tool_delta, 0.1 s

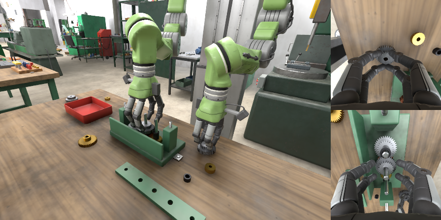R -54 260 450, 0 100 0, 62 0 79, 46, tips 19 -31 147, 18 31 146, -18 30 146, -18 -30 146. L 136 305 410, -1 100 1, -62 0 -79, 13, tips 20 13 145, 18 -16 145, -18 -7 144, -18 7 144. Base. Camera 1176, 1 44 90, 100 -3 0

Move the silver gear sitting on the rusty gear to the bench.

R500500500500500500501t500501500i500499500m500500500r500500500 L500500500500500500487t497483491i503526486m503512494r503490496
